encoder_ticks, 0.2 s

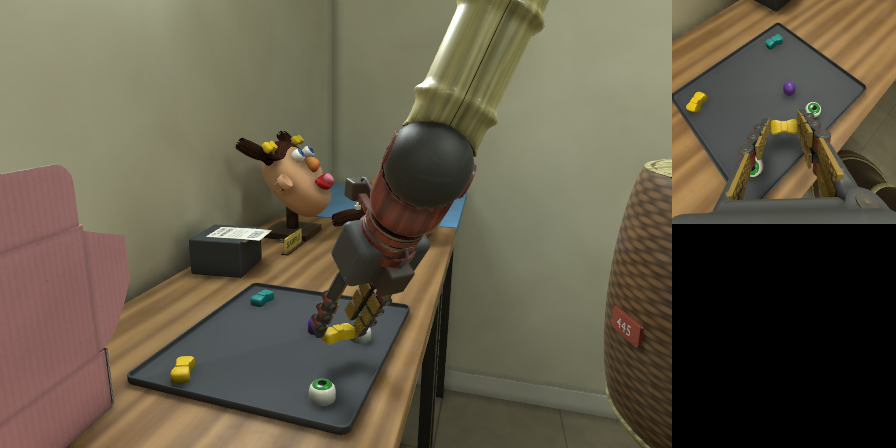R joints -12 2 85 69 105 -35 139, 548 -40 69, 30 -50 -81, -85 -52 0, 44. Torso joints 384. Camera 533 557 360, 4 -97 -26, -100 -4 0
1907,2074,3010,2837,3248,1654,3626,44,384

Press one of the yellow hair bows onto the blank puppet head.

1999,2002,3004,2904,3196,1716,3560,34,384
